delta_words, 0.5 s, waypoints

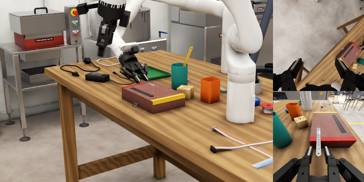R 5 477 1738, 44 50 -75, -86 0 -51, 32. L -98 231 1205, -21 94 28, 18 -25 95, 85. Camera 533, -1 29 96, 100 3 0

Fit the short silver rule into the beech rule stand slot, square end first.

R tipaway 0 close 32 L right 0
